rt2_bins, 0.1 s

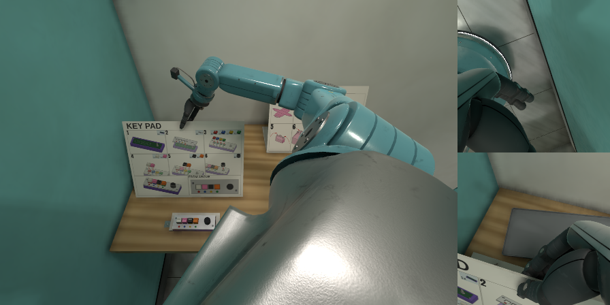R 488 -427 258, 25 61 -75, 41 -77 -49, 0, tips 16 42 124, 22 53 125, 5 54 125. L 220 240 -21, 80 -56 -24, 21 -11 97, 96, tips 15 12 123, 21 -106 124, 4 -106 125. Base. Head -58 48. Camera 77 -67 694, 36 -57 -74, -85 -53 0

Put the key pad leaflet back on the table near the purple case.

0 128 128 128 128 128 128 255 126 119 131 129 134 130 128 132 130 128 128 128 128 128 128 0 128 128 128 128 128 128 128 128 128 128 128 128 128 128
